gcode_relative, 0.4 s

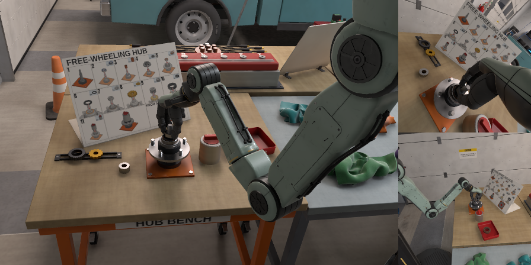R 626 -63 129, 0 1 -100, 99 -17 0, 22, tips 18 35 148, 31 77 150, 8 75 149, -13 49 70. Camera -103 557 774, 58 -59 -56, -68 -73 7

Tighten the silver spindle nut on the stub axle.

G91 G1 X0.3 Y-0.1 Z0.0 A-0.2 B-0.1 C-27.8 S7.0
M100 (ring) 0.0 2.3 -2.4
